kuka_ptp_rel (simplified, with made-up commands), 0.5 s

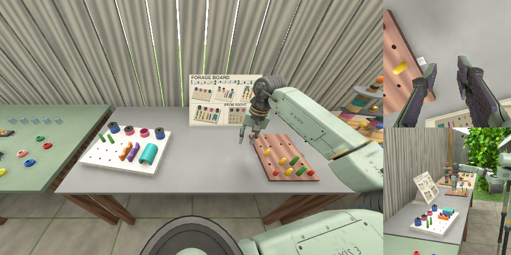R joints 84 98 -77 105 -78 100 -137, 635 -243 119, 0 1 -100, 34 94 1, 33. Torso joints 617. Base. Head 0 42. Camera 239 0 553, 74 0 -67, 0 -100 0

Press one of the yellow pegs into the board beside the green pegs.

PTP_REL {A1 4.04, A2 -2.16, A3 -2.38, A4 -10.67, A5 -4.45, A6 -0.24, A7 -15.49}
